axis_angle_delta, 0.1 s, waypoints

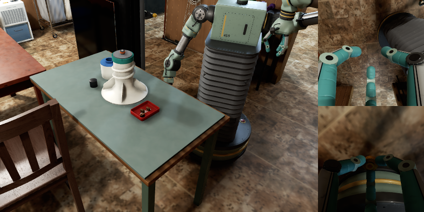R 246 -330 257, 0 0 -100, -100 -4 0, 21, tips 0 -20 146, 15 8 145, -17 9 146. L 378 201 1052, 0 0 -100, -3 -100 0, 42, tips 0 29 147, 25 -14 147, -25 -15 146. Base. Camera 1603 33 1550, -76 -24 -61, -32 95 3

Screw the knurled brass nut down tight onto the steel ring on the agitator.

right position: 0.0 0.0 2.0; rotation: 0.95 0.07 0.30 0.2; gripper: 0.6; thumb: 0.0 1.8 -0.9; index: -1.5 -1.3 -1.0; middle: 1.6 -1.4 -1.0
left position: 0.0 0.0 2.0; rotation: -0.85 -0.52 -0.12 0.5; gripper: 4.2; index: 0.0 0.0 0.0; middle: 0.0 0.0 0.0
base: 0.0 0.0 0.0
